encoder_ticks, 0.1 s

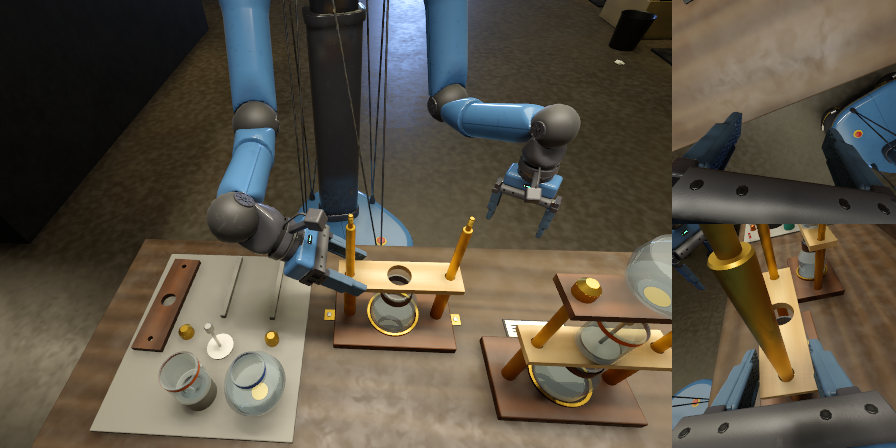R joints 5 29 74 55 -92 105, 644 -79 151, 17 80 -57, 98 -21 0, 58. L joints 11 15 101 1 -111 124, 521 300 79, 9 0 -100, -71 -70 -6, 94. Torso joints 621. Base. Camera 983 -155 648, -67 9 -74, 15 99 -2
2101,2382,2893,2669,1003,3248,58,2177,2215,3200,2062,787,3454,94,621,0,0,2048

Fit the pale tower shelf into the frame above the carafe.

2101,2381,2885,2670,1009,3241,48,2177,2215,3200,2062,787,3454,94,621,0,0,2048
